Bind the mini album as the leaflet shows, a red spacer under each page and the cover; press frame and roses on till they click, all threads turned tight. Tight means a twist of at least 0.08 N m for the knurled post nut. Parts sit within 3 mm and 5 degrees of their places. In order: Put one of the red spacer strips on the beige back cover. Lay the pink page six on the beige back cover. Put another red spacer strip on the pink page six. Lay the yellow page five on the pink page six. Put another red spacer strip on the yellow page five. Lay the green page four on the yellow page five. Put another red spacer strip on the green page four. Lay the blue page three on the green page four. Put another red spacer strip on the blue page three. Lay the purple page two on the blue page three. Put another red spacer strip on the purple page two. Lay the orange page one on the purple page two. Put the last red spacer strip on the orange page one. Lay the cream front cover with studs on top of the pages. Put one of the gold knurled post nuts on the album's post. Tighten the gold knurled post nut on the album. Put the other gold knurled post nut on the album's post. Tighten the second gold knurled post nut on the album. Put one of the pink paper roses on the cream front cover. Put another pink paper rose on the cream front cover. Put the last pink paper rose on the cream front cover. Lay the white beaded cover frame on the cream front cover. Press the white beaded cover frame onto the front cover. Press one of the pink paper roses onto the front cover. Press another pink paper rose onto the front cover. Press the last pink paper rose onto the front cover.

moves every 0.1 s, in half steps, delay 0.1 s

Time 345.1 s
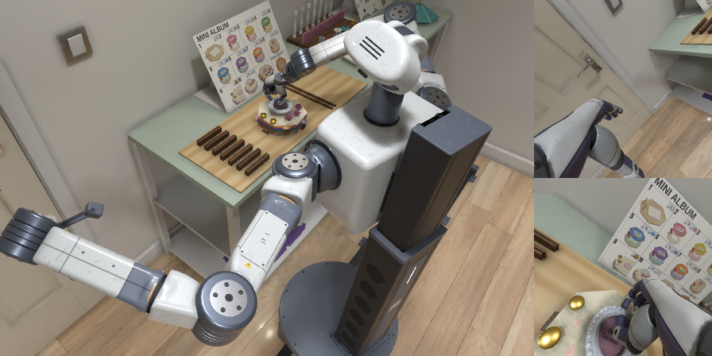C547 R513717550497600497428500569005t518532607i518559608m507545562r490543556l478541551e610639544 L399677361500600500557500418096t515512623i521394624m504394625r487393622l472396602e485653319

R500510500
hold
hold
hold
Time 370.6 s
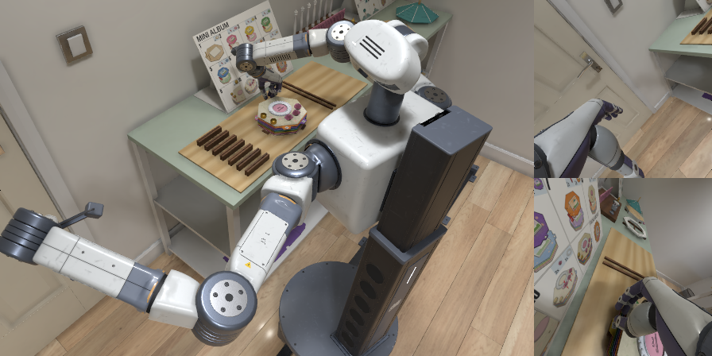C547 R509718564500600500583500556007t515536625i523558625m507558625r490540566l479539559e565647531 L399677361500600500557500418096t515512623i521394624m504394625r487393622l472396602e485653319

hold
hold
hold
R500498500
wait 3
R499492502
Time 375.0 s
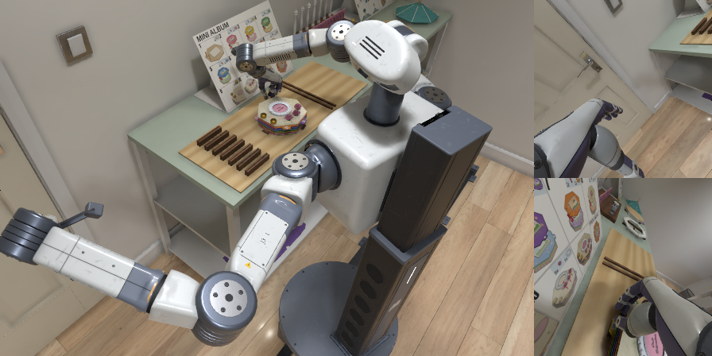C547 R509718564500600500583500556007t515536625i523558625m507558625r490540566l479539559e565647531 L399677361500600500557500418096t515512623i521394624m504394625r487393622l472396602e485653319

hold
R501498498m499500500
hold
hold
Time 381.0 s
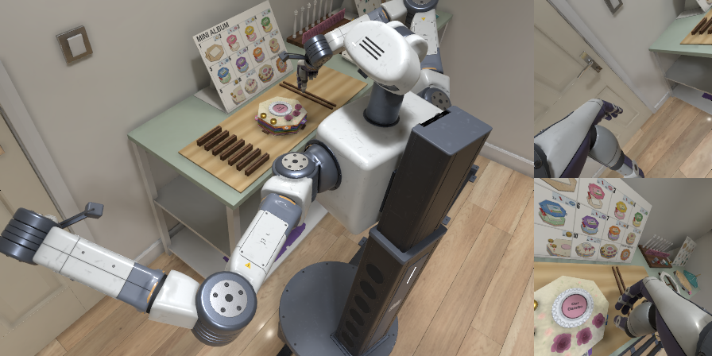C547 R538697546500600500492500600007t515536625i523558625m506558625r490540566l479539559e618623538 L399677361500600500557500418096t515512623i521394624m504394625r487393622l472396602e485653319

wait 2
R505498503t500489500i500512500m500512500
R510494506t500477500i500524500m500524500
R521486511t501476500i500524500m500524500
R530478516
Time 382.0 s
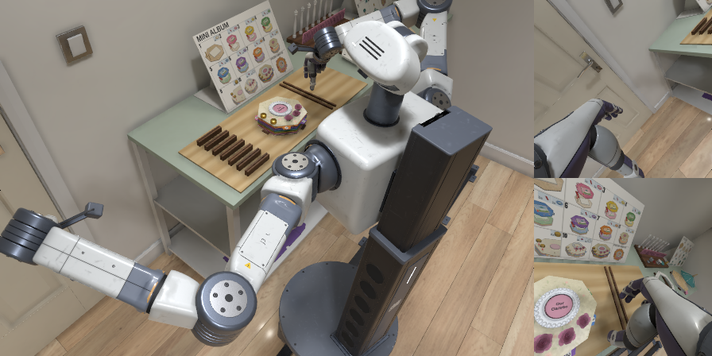C547 R546692550500600500492500600060t515509625i524584625m506584625r490540566l479539559e629624537 L399677361500600500557500418096t515512623i521394624m504394625r487393622l472396602e485653319

R549466526e560508484
R549466526e558510482
R549466526
R547468526
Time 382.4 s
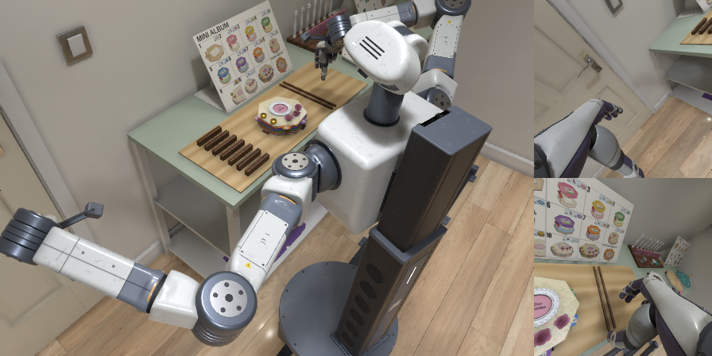C547 R557684556500600500492500600060t515509625i524584625m506584625r490540566l479539559e644625533 L399677361500600500557500418096t515512623i521394624m504394625r487393622l472396602e485653319

R542468523
R538474520
R528480514
R517488510
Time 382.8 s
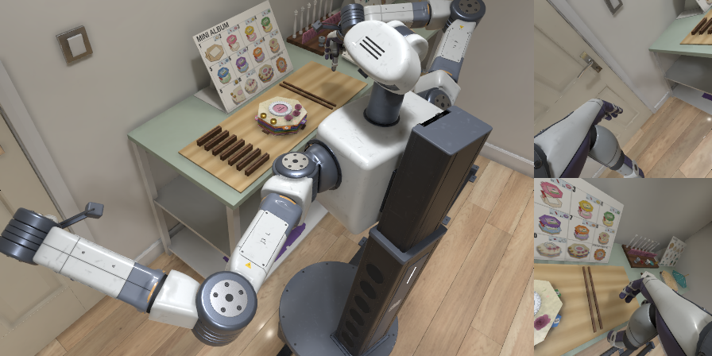C547 R564679560500600500492500600060t515509625i524584625m506584625r490540566l479539559e650628531 L399677361500600500557500418096t515512623i521394624m504394625r487393622l472396602e485653319

R508494506
hold
hold
hold
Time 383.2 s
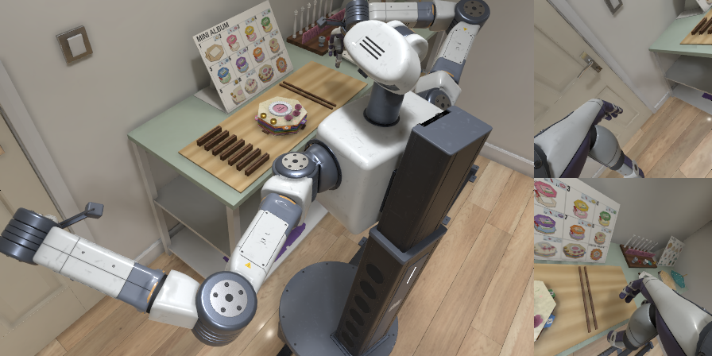C547 R567678561500600500492500600060t515509625i524584625m506584625r490540566l479539559e653629530 L399677361500600500557500418096t515512623i521394624m504394625r487393622l472396602e485653319

hold
hold
hold
hold
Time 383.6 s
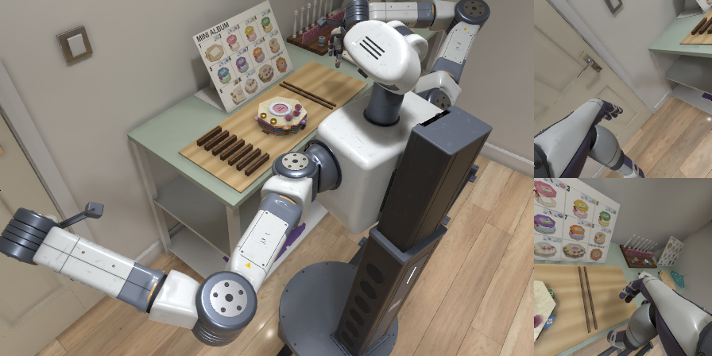C547 R567678561500600500492500600060t515509625i524584625m506584625r490540566l479539559e653629530 L399677361500600500557500418096t515512623i521394624m504394625r487393622l472396602e485653319

hold
hold
hold
hold
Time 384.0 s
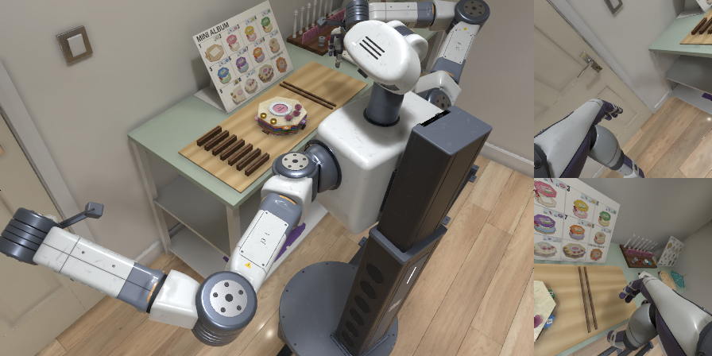C547 R567678561500600500492500600060t515509625i524584625m506584625r490540566l479539559e653629530 L399677361500600500557500418096t515512623i521394624m504394625r487393622l472396602e485653319

done
